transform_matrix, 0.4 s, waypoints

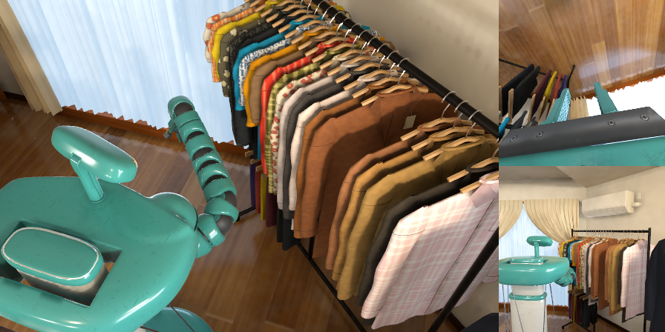R 695 73 874, 14 6 -99, 9 99 7, 45. Camera -470 -661 2213, 62 24 -75, 32 -95 -4
matrix: -0.986 0.091 0.141 0.695 0.100 0.993 0.058 0.073 -0.135 0.071 -0.988 0.874; gripper: 0.045

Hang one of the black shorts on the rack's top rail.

matrix: -0.961 0.148 0.235 0.725 0.171 0.982 0.079 0.068 -0.219 0.116 -0.969 0.843
